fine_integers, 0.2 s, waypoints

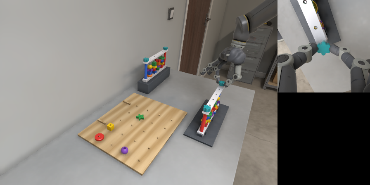R 467 -392 170, 10 17 -98, 86 -51 0, 23, tips 0 -25 176, 30 110 168, 0 22 178, -30 110 168. Base. Camera 469 536 595, 40 -76 -52, -88 -47 1
46677,-39193,17007,-26365,-15011,-2649,2322,0,-2479,17573,3034,10963,16820,0,2173,17836,-3034,11000,16804,0,0,0

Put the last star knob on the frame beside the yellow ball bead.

46639,-39193,16897,-26365,-15017,-2638,2241,0,-2571,17568,3034,10972,16811,0,2171,17931,-3034,11010,16795,0,-2,1
